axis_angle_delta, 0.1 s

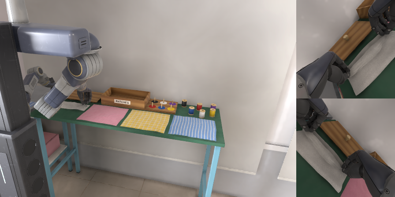R 515 70 30, 0 0 -100, 97 26 0, 0, tips 15 45 124, 21 56 124, 4 50 126, -13 48 122, -28 50 109. L 524 263 30, 0 0 -100, -97 26 0, 0, tips 16 -36 123, 20 -46 124, 4 -45 125, -13 -47 122, -28 -49 109. Base. Camera -639 -610 631, 90 19 -40, 23 -97 4

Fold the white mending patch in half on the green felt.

right position: 0.0 0.0 0.0; thumb: 0.3 2.0 -1.1; index: -0.1 -0.9 -0.4; middle: 0.0 -0.6 -0.4; ring: 0.0 0.4 0.0; little: -0.1 0.4 0.0
left position: 0.1 0.0 0.0; thumb: 0.0 -0.6 -0.2; index: 0.1 0.1 -0.1; middle: 0.1 -0.2 -0.1; ring: 0.0 -0.4 0.0; little: -0.1 -0.4 0.0
base: 0.0 0.0 0.0
